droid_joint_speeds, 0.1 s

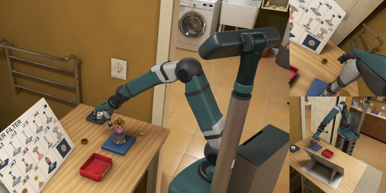R joints -14 24 106 12 0, 622 151 148, 1 0 -100, 97 23 1, 96, tips 15 -8 124, 21 103 125, 5 103 125. Torso joints 638. Base. Camera -399 858 1020, 62 -60 -50, -67 -74 5

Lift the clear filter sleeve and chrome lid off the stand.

[0.29, -0.43, 0.34, 0.11, 0.00, 0.00, 0.000, 0.000, 0.000, 0.000, 0.000, 0.000, 0.000, 0.000, 0.000, 0.000, 0.000, 0.000, 0.00]
